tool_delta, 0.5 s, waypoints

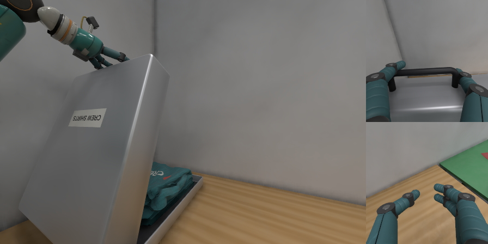R 603 60 85, 67 50 55, 56 13 -82, 28, tips 0 -23 145, 12 22 147, -12 22 147. L -209 -183 450, 47 23 85, 86 9 -50, 111, tips 0 63 146, 12 -51 148, -12 -79 143. Base. Head 38 0. Camera 316, 0 0 100, 100 0 0

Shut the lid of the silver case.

R500500500t500499500i500500500m500500500 L496500544500490500486t500478503i500502501m500525508 B500500500
